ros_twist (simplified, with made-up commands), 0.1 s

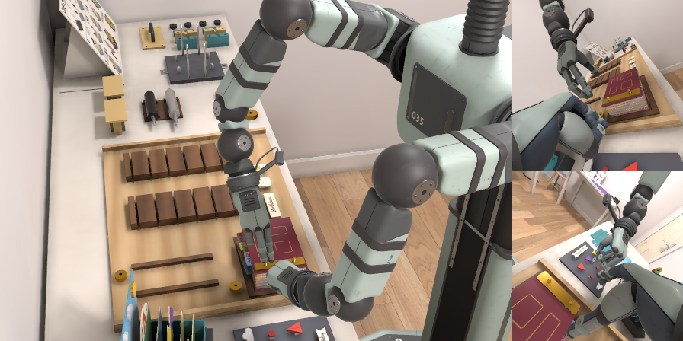R 431 -90 137, -12 2 -99, 25 97 -1, 80, tips 13 -9 104, 19 87 105, 5 81 106, -8 34 55. L 427 15 102, -21 -32 -93, -30 92 -25, 0, tips 18 -37 68, 14 -40 105, 5 -36 63, -8 -34 56. Base. Camera 905 812 1087, -36 -71 -60, -89 45 1

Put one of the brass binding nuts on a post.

right_twist: {linear: {x: 0.000, y: 0.000, z: 0.000}, angular: {x: 0.00, y: 0.00, z: 0.00}}
right_gripper: {position: 0.081}
right_thumb: {thumb_x: 0.000, thumb_y: 0.000, thumb_z: 0.000}
right_index: {index_x: 0.000, index_y: 0.000, index_z: 0.000}
right_middle: {middle_x: 0.003, middle_y: 0.014, middle_z: 0.001}
right_ring: {ring_x: 0.000, ring_y: 0.000, ring_z: 0.000}
left_twist: {linear: {x: 0.000, y: 0.000, z: 0.000}, angular: {x: 0.00, y: 0.00, z: 0.00}}
left_gripper: {position: 0.000}
left_thumb: {thumb_x: 0.000, thumb_y: 0.000, thumb_z: 0.000}
left_index: {index_x: 0.000, index_y: 0.000, index_z: 0.000}
left_middle: {middle_x: 0.000, middle_y: 0.000, middle_z: 0.000}
left_ring: {ring_x: 0.000, ring_y: 0.000, ring_z: 0.000}
cmd_vel: {linear: {x: 0.000, y: 0.000}, angular: {z: 0.00}}
